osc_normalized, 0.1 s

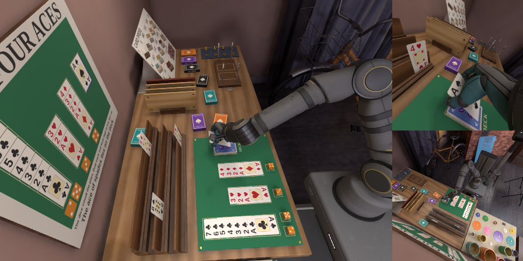R 507 -242 889, 39 0 -92, 0 -100 0, 28, tips 12 11 105, 12 67 106, 5 36 57. Base. Camera 560 235 1524, 1 -64 -77, -100 4 -4

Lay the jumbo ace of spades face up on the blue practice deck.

[-0.026, 0.005, -0.048, 0.002, 0.020, 0.002, 0.67, 0.000, 0.000, 0.000, 0.000, 0.000, 0.000, 0.000, 0.000, 0.000, 0.000, 0.000, 0.000]
